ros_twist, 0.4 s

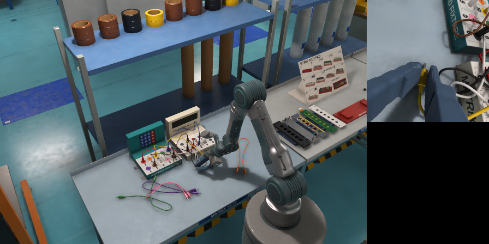R 540 73 18, 43 51 -74, 89 -36 27, 12. Base. Camera -483 817 1347, 65 -42 -63, -57 -82 -3

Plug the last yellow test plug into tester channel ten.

twist: {linear: {x: 0.012, y: -0.019, z: 0.000}, angular: {x: 0.01, y: 0.00, z: -0.59}}
gripper: {position: 0.010}
cmd_vel: {linear: {x: 0.000, y: 0.000}, angular: {z: 0.000}}
